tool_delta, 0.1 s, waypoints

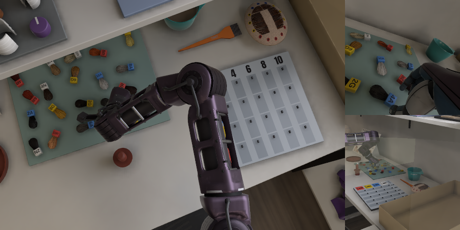R -169 1082 295, -17 99 4, 26 0 96, 18, tips 13 18 104, 13 60 105, 5 36 62, -9 33 55, -18 33 50. Base. Camera 1130, 0 97 23, 100 0 0

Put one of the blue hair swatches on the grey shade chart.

R499500503500500500499t500500500i499501500m500500500r500500500l500500500
